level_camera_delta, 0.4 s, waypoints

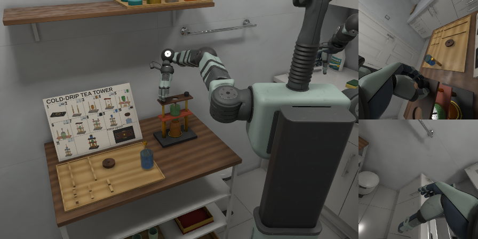R 612 451 1178, 0 100 0, 1 0 100, 81, tips 13 -10 103, 18 89 104, 3 90 105, -11 90 102. L -75 628 1235, -1 100 0, 10 0 99, 21, tips 13 -22 104, 20 -55 105, 6 -55 105, -9 -34 55. Base. Camera 879, 0 52 85, 100 0 0

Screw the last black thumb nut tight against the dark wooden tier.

R500500500 L499501499499548499483t501485495i499507498m499506498r500500498 B500500500
